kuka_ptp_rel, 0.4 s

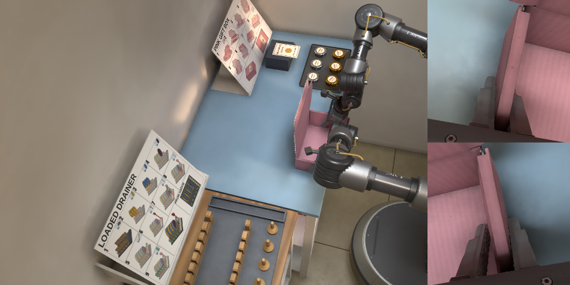R joints 94 27 -118 119 -63 -34 1, 514 -190 868, 43 1 -90, -3 -100 -3, 23. L joints 96 1 -119 105 -65 -26 11, 521 43 865, 42 -1 -91, -3 -100 0, 9. Torso joints 737. Base. Camera 441 916 2382, 27 -49 -83, -94 -30 -13

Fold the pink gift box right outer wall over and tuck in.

R: PTP_REL {A1 0.01, A2 -0.04, A3 0.01, A4 -0.09, A5 -0.07, A6 0.15, A7 -0.31}
R: GRIP(9.5)
L: GRIP(4.3)
